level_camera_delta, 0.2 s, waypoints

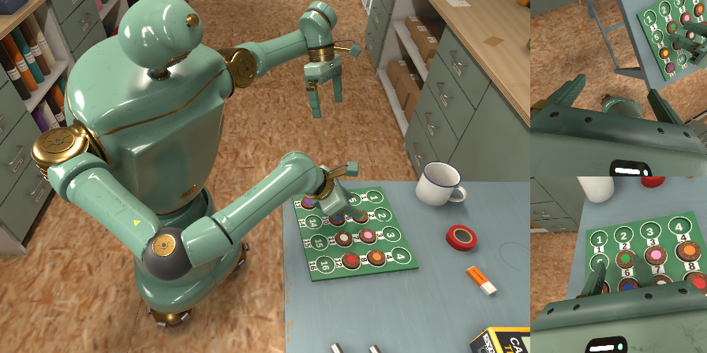R 208 663 531, 69 71 16, 22 1 -98, 48. L 167 557 786, 20 92 -33, -60 -15 -79, 110. Camera 709, 0 73 69, 100 0 0

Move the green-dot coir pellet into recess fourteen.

R522509492500501499500 L500500500500500500500
